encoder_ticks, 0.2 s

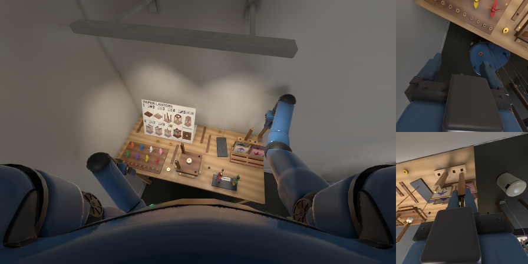R joints 25 40 58 0 -98 -12, 604 -462 245, 0 0 -100, -22 -97 0, 17. L joints 40 -13 131 0 -112 -40, 293 396 254, 9 8 -99, 0 -100 -8, 94. Torso joints 839. Base. Camera 100 0 965, 54 0 -84, 0 -100 0
2335,2501,2708,2049,931,1908,17,2506,1904,3544,2046,772,1588,94,839,0,0,2048

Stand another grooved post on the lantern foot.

2332,2489,2737,2051,918,1920,0,2507,1903,3544,2047,772,1588,94,839,0,0,2048
